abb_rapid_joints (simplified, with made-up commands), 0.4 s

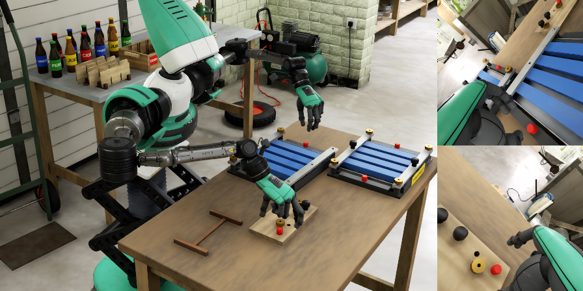R joints 118 67 -103 114 65 -63 54, 575 -248 67, 0 0 -100, 100 0 0, 86, tips 15 -5 125, 24 95 127, 6 98 125, -10 40 66, -22 39 60. L joints 102 93 -79 126 98 -55 -6, 472 282 105, 6 -3 -100, -79 61 -7, 34, tips 15 -22 124, 24 -71 125, 6 -71 125, -10 -40 66, -22 -39 60. Torso joints 146. Base. Camera 995 -1469 940, -40 80 -45, 90 44 0
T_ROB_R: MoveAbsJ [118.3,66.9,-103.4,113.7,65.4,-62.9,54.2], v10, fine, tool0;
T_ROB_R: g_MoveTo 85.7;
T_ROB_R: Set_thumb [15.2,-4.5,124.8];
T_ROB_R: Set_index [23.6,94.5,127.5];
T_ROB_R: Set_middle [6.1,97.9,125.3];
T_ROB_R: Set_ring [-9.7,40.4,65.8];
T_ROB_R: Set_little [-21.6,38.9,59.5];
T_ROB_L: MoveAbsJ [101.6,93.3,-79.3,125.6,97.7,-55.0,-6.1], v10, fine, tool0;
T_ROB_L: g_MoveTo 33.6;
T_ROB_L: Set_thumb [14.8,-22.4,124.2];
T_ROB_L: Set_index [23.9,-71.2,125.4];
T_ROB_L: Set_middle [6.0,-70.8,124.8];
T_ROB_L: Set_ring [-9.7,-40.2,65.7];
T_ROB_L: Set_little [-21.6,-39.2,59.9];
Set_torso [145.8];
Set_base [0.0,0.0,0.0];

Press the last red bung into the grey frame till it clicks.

T_ROB_R: MoveAbsJ [118.0,66.9,-103.4,113.7,65.1,-62.6,54.3], v10, fine, tool0;
T_ROB_R: g_MoveTo 54.5;
T_ROB_R: Set_thumb [15.2,12.4,124.9];
T_ROB_R: Set_index [23.4,79.9,125.4];
T_ROB_R: Set_middle [6.1,79.0,125.3];
T_ROB_R: Set_ring [-9.8,40.6,65.4];
T_ROB_R: Set_little [-21.5,38.9,59.5];
T_ROB_L: g_MoveTo 33.7;
T_ROB_L: Set_thumb [14.9,-22.2,124.2];
T_ROB_L: Set_index [23.8,-71.2,124.7];
T_ROB_L: Set_middle [6.0,-70.9,124.8];
T_ROB_L: Set_ring [-9.7,-40.4,65.7];
T_ROB_L: Set_little [-21.4,-39.2,59.9];
Set_base [0.1,0.0,0.0];
